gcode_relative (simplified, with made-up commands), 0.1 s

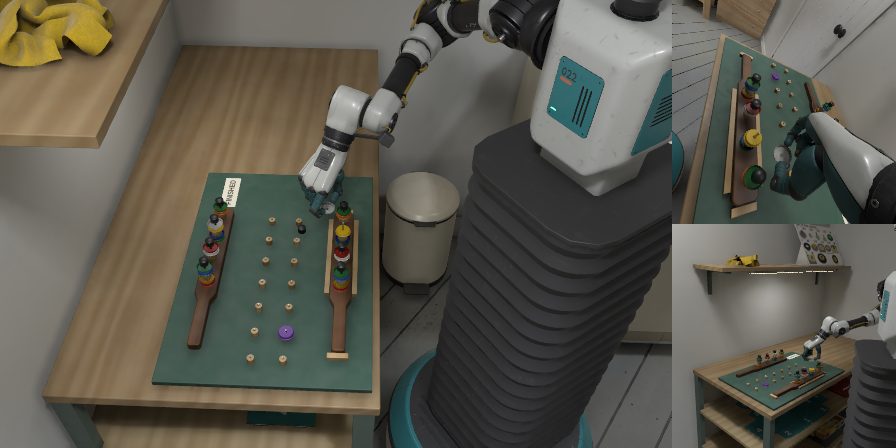R 327 -330 92, 0 0 -100, 91 41 0, 15, tips 17 26 107, 18 66 108, 7 45 64, -10 42 57, -22 41 52. Base. Camera 837 521 1048, -37 -60 -71, -85 53 0

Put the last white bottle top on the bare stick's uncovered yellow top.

G91 G1 X-2.9 Y12.3 Z1.8 A0.0 B0.0 C0.0 S0.0
